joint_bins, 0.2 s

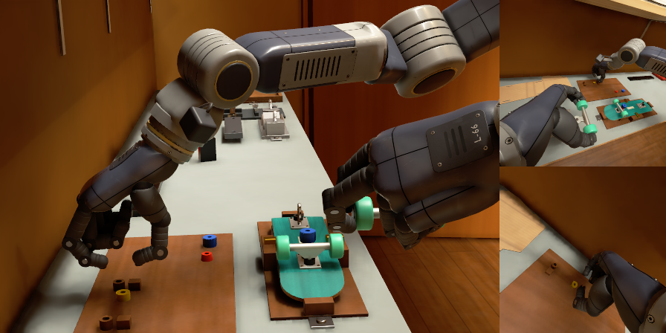R joints 0 64 -61 44 34 -56 30, 684 9 34, 0 0 -100, 97 23 0, 13, tips 17 27 107, 18 67 108, 6 43 74, -9 40 66, -21 39 60. L joints -84 -11 102 129 49 -85 27, 407 150 149, 10 -70 -71, -99 -14 0, 68, tips 15 -6 124, 24 -89 126, 6 -90 125, -10 -43 56, -22 -42 51. Torso joints 559. Base. Camera 466 702 331, 11 -96 -26, -99 -10 -3

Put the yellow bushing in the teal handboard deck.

127 127 128 126 128 130 127 34 128 128 128 128 128 128 128 128 128 128 128 128 128 128 128 128 128 128 128 128 128 128 141 128 128 128 128 128 128 128 128 128 128 128 128 128 128 128 128 128 128 128
